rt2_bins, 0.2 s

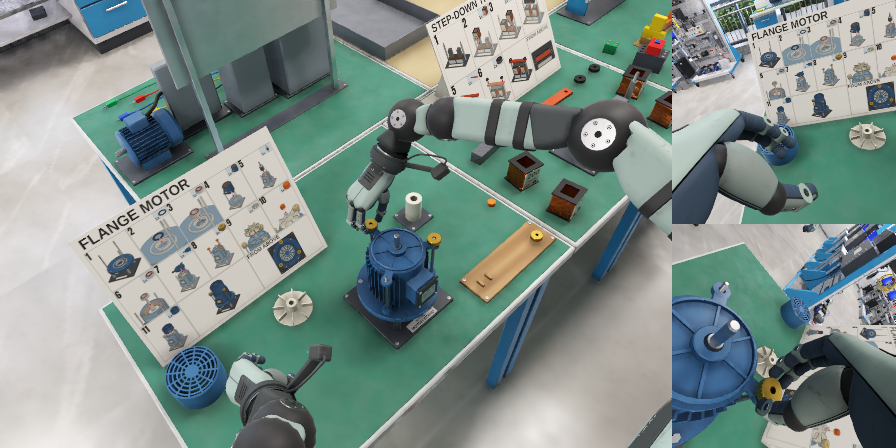R 632 -80 191, 1 0 -100, 8 100 0, 20, tips 13 23 105, 20 56 105, 5 55 106, -9 34 56. L 503 226 229, 22 -46 -86, -90 -43 0, 38, tips 13 -14 104, 20 -65 106, 5 -65 106, -8 -34 56. Base. Camera 179 297 902, 53 -35 -77, -64 -76 -10

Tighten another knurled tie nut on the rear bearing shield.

0 128 128 128 128 128 128 243 129 137 125 128 124 127 128 124 127 128 128 126 128 128 128 128 128 128 134 128 128 128 128 128 128 128 128 128 128 128 128 128 128 128
